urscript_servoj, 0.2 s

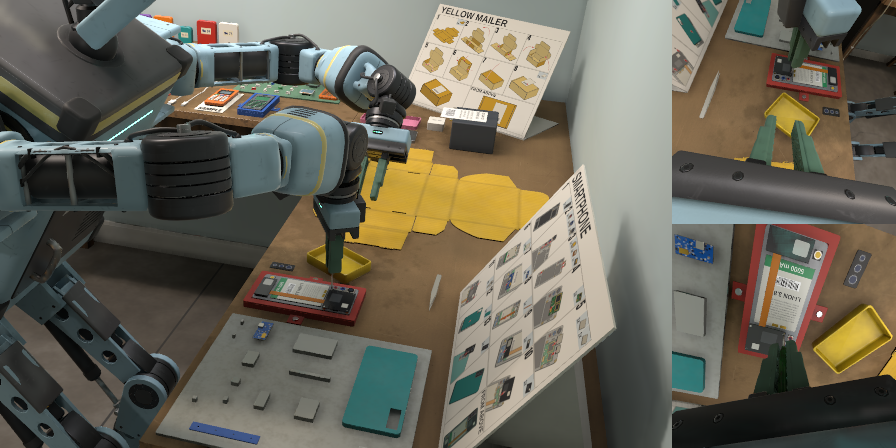R joints 132 8 -104 85 -78 78 46, 513 17 72, 1 0 -100, -48 88 0, 8. L joints 113 55 -79 97 -56 67 -59, 529 180 128, -4 -72 -70, -100 6 0, 20. Torso joints 347. Base. Camera 728 -940 676, -19 86 -48, 97 24 4
servoj([2.3121, 0.1330, -1.8231, 1.4830, -1.3610, 1.3636, 0.8075]) # right
rq_move(237) # right
servoj([1.9668, 0.9637, -1.3834, 1.6920, -0.9857, 1.1719, -1.0288]) # left
rq_move(208) # left
set_torso([0.347])
set_base([0.000, 0.000, 0.0000])

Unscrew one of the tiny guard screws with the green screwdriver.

servoj([2.2822, 0.1356, -1.7894, 1.4812, -1.3930, 1.3910, 0.3141]) # right
rq_move(255) # right
servoj([1.9660, 0.9629, -1.3839, 1.6907, -0.9859, 1.1719, -1.0296]) # left
set_base([0.000, 0.000, 0.0001])
